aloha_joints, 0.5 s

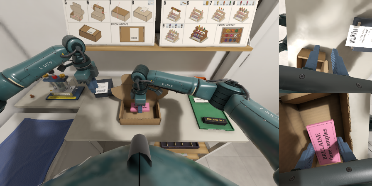R joints 71 14 -82 89 -109 93 -17, 447 -4 93, 1 0 -100, -100 1 -1, 51. L joints 72 44 -64 94 -99 102 -45, 491 226 185, -2 -6 -100, 100 -1 -2, 28. Torso joints 455. Base. Head 0 46. Camera 110 0 544, 70 0 -72, 0 -100 0
[1.260, 0.771, -1.123, 1.639, -1.725, 1.784, -0.778, 0.25, 1.234, 0.245, -1.423, 1.550, -1.906, 1.623, -0.291, 0.47, 0.455, 0.000, 0.000, 0.000, -0.001, 0.801]

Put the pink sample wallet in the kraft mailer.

[1.260, 0.771, -1.123, 1.640, -1.725, 1.784, -0.778, 0.25, 1.132, 0.229, -1.502, 1.464, -1.999, 1.491, -0.324, 0.45, 0.455, 0.000, 0.000, 0.000, -0.002, 0.801]
